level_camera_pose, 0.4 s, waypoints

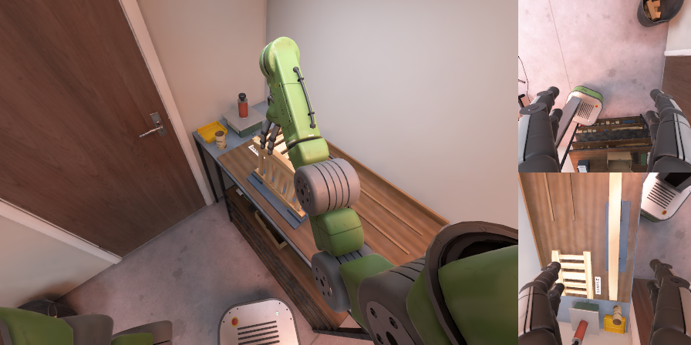R 81 432 502, 13 99 9, -76 16 -63, 126, tips 18 -72 147, 18 74 147, -18 73 147, -18 -73 147. L -635 591 -181, 0 100 0, -52 1 85, 126, tips 18 74 147, 18 -74 147, -18 -74 147, -18 74 147. Base. Camera 797, 0 78 62, 100 0 0
R520608376513599509424516437126t500500500i500500500m500500500r500500500 L341648205500600500448501585126t500500500i500500500m500500500r500500500 B500500500

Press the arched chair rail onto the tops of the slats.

Rt500497500i500501500m500501500r500499500
